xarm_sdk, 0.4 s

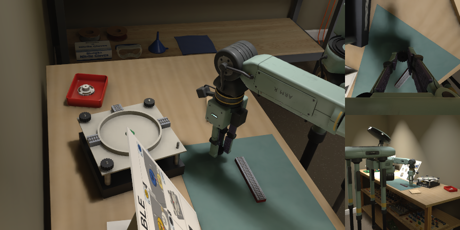R 547 31 49, 0 0 -100, -87 -50 0, 24. Base. Camera 880 662 703, -24 -74 -63, -96 25 7
arm.set_servo_cartesian([546.5, 30.6, 48.7, 179.9, 0.2, -60.2])
arm.set_gripper_position(167)
base.move(0.0, 0.0, 0.0)

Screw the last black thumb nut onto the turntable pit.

arm.set_servo_cartesian([566.0, 34.0, 85.1, 180.0, 0.2, -27.0])
arm.set_gripper_position(0)
base.move(0.0, -0.2, 0.0)
